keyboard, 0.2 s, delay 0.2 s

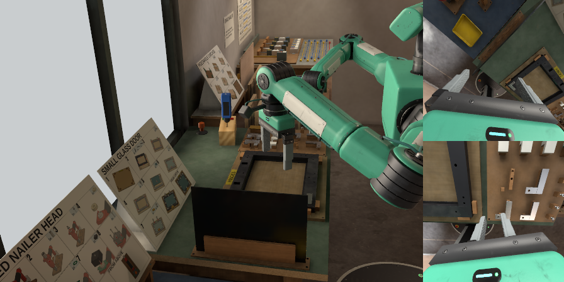R 369 721 1691, -1 100 -1, 4 1 100, 34. L 139 512 1038, 1 100 0, -33 0 94, 110. Base. Camera 821, -2 41 91, 100 6 0

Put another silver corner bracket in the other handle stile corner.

R> d2 f14 w10 e3
